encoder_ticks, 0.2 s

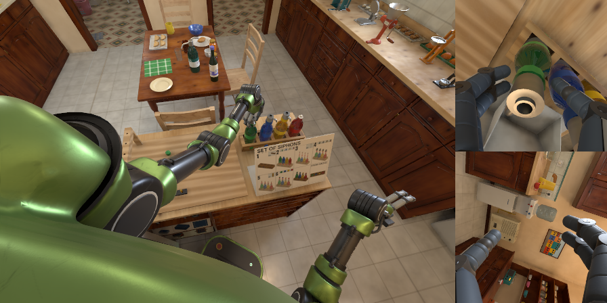R joints 9 -7 122 -34 -92 19, 514 -436 331, 64 -73 -24, 42 7 91, 80, tips 0 -49 146, 12 48 147, -12 48 147. L joints 0 42 51 14 -60 156, 756 204 213, -8 1 -100, 94 -34 -8, 52, tips 0 35 145, 12 -34 146, -12 -34 147. Torso joints 823. Base. Camera 96 31 964, 47 24 -85, 45 -89 0
2146,1973,3434,1659,996,2269,80,0,-49,146,12,48,147,-12,48,147,2053,2530,2624,2211,1364,3827,52,0,35,145,12,-34,146,-12,-34,147,823,0,0,2048

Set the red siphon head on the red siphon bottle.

2146,1973,3434,1659,996,2269,80,0,-48,146,12,49,147,-12,49,147,2053,2528,2647,2208,1343,3832,53,0,36,145,12,-35,146,-12,-35,147,823,0,0,2048
